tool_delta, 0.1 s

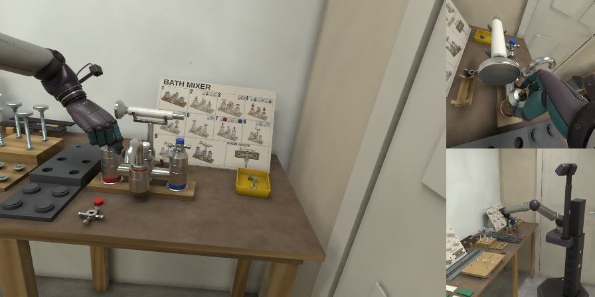R -262 290 657, 16 96 21, 87 -4 -49, 28, tips 16 16 124, 16 74 125, 7 45 63, -10 43 56, -22 41 51. Base. Camera 407, 4 36 93, 99 -12 0

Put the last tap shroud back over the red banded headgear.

R500500500500500500486t500504500i500496500m500499500r500500500l501499500 B500500500
